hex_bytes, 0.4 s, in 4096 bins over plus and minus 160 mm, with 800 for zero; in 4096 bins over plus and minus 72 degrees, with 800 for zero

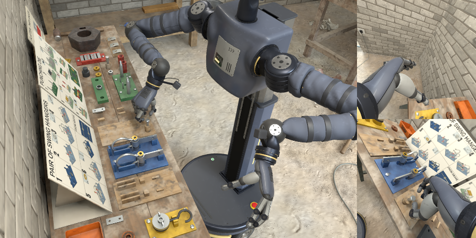R -103 957 1004, 0 100 0, -64 0 -77, 18, tips 17 24 107, 17 70 107, 6 43 74, -10 41 66, -21 40 59. L 182 778 488, -73 61 -31, -49 -15 86, 96, tips 15 12 123, 21 -106 124, 4 -106 125, -13 -107 122, -28 -104 102. Base. Camera 1025, 2 69 72, 100 -3 0

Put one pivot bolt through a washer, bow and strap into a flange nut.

8147F08DE80F7FF80FDC080182D7F38017E17FB8008007F38008008007FE8007F3800800800800800800000800800800800800800800800800800800800800800800800800800
